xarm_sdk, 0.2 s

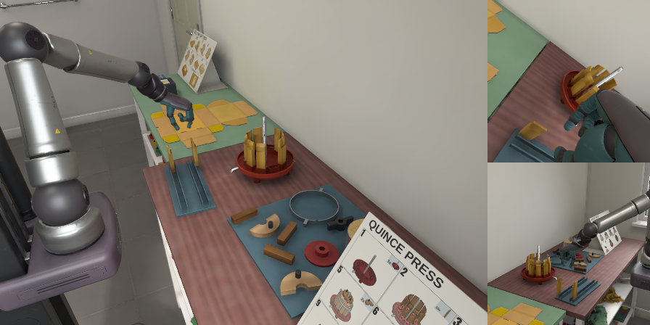R 430 366 193, 1 0 -100, 100 -7 1, 14, tips 15 27 124, 15 67 126, 6 44 74, -10 40 66, -21 39 59. Base. Camera 222 -763 736, 30 79 -53, 92 -38 -5
arm.set_servo_cartesian([430.0, 365.9, 193.4, 179.7, -0.1, 86.2])
arm.set_gripper_position(121)
arm.move_thumb(14.9, 26.7, 124.2)
arm.move_index(15.2, 66.8, 125.6)
arm.move_middle(5.8, 44.0, 73.7)
arm.move_ring(-9.8, 40.0, 65.8)
arm.move_little(-21.1, 38.7, 59.4)
base.move(0.0, 0.0, 0.0)

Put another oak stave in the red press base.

arm.set_servo_cartesian([385.4, 378.4, 178.8, 179.8, 0.1, 83.9])
arm.move_thumb(15.0, 26.5, 124.2)
arm.move_index(14.6, 66.3, 125.5)
arm.move_middle(5.7, 44.0, 73.8)
arm.move_ring(-9.8, 40.4, 65.7)
arm.move_little(-20.8, 38.7, 59.4)
base.move(0.0, 0.1, 0.0)
